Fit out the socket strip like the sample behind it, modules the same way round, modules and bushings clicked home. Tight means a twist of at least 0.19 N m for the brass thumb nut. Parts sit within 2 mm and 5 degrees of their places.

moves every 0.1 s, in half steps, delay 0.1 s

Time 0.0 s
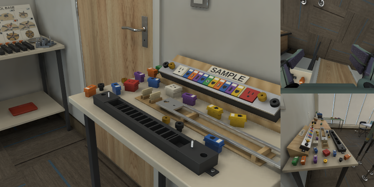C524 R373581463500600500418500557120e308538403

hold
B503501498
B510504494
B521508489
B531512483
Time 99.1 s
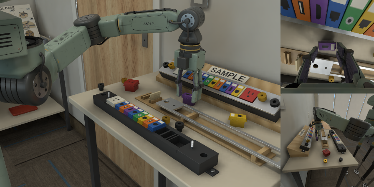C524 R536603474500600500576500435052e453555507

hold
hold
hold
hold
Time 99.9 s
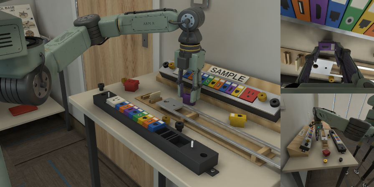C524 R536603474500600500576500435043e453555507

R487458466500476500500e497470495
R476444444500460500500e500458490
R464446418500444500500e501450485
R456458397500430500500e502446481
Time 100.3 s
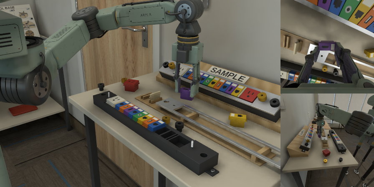C524 R532592463501600500591500458043e453546505

R453476383498420500500e508448478
R451490384498418502500e520466479
R450500380498416502500e532480479
R453502385498420500500e544498478
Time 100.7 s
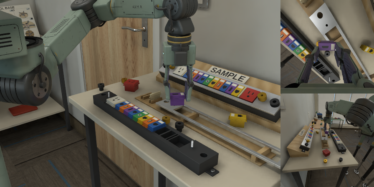C524 R523589442500600501600500508043e455538502

R458504397498428500500e544498476
R463506414498440500500e546510478
R475512438498456500500e536512484
R486516462498472500500
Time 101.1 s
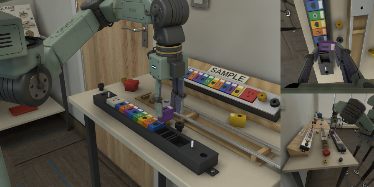C524 R514590421501600501585499553043e464537497

R494512483
R497506495
hold
hold
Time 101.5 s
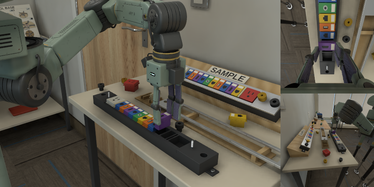C524 R513592418500600500580500560043e467538495

hold
R500506500500498500500
R500512500500496500500
R500516500
R500516502
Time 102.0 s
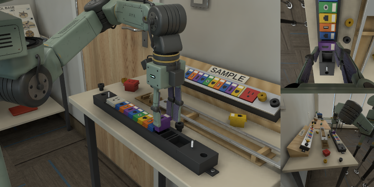C524 R513594418500600500579500562043e467538495

R500518502
R500518500
hold
R500504500
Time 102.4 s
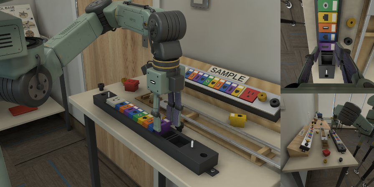C524 R513597418500600500579500562043e467540496

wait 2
R500514500
R500524500
R500530500
R500530500
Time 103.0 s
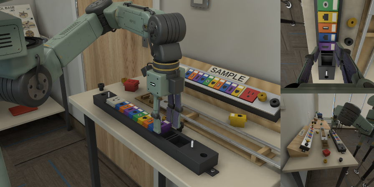C524 R513599418500600500579500562043e468541496

R500534500e501510504
R500538500e501510504
R500530500
hold
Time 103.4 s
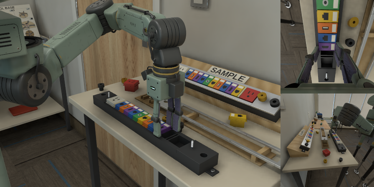C524 R513601418500600501579499562043e468541496

R500520500
R500510500
R500502500
R500496500
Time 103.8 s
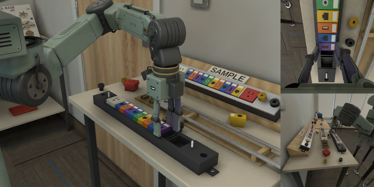C524 R513601418500600501579499562043e468541496

hold
hold
R500498500
R500500500498500500510
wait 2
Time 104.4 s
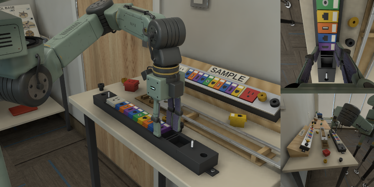C524 R513601418500600500579499562044e468542496

hold
hold
R502492500500498500500
R506478501500494500497
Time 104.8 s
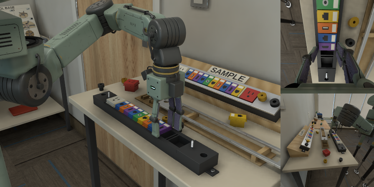C524 R513600418500600500578500562053e468542496

R518462506500480500500
R536454515500462500500e504488491
R560462524500436500500e514498489
R578480530500414502500e515488485
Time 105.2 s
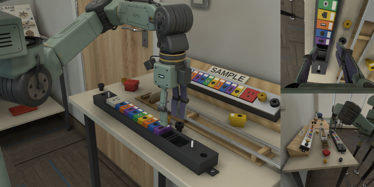C524 R521592421500600499559500581051e469540495

R592492538500398502500e524496480
R597498541502392500500e531506481
R599502540502390498500e532502477
R602502540502388498500e530488469
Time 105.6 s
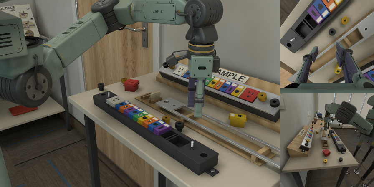C524 R538591428499600500497500600050e473539492

R605500541502388498500e535492464
R600500540502392498500e544514466
R589504536500402498500
R576508531500416498500
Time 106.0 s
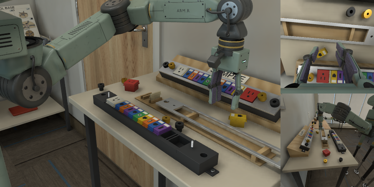C524 R559591437499600500426500568050e481539485

R551514520502442498500
R533518511502464498500
R516514507502484498500
hold
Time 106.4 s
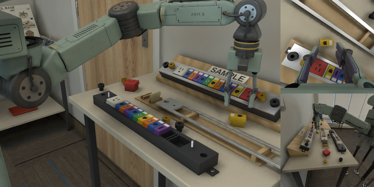C524 R569594441500600500406500535051e488542480

hold
R500500498500500500500
hold
R500502500
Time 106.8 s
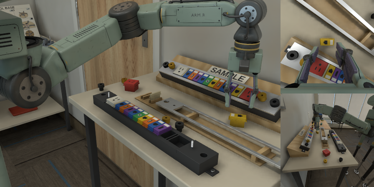C524 R569594441500600500406500535050e488542480

R500510500500498500500
R500518500
R500526500500498500500e500504502
R500530500
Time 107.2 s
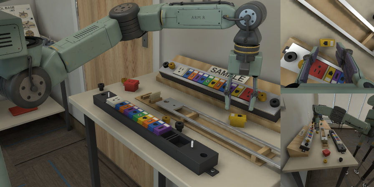C524 R569597441500600500406500534050e488543480

R500528500
R500524498
R500516498
R500510500500500500483
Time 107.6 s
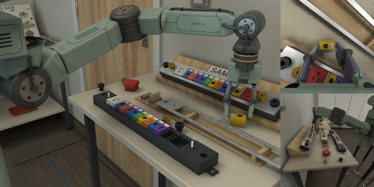C524 R569602441500600500406500533051e488545481

hold
hold
hold
hold
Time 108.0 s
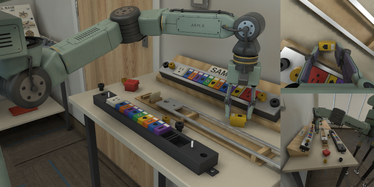C524 R569603441500600500406500533044e488546481

hold
hold
hold
R500498500
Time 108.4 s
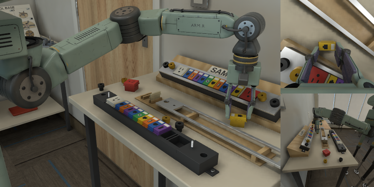C524 R569603441500600500406500533043e488546481

R496490499500504500500
R491478494500512500500
R475460487500530500500
R459446478500550500500e478472511
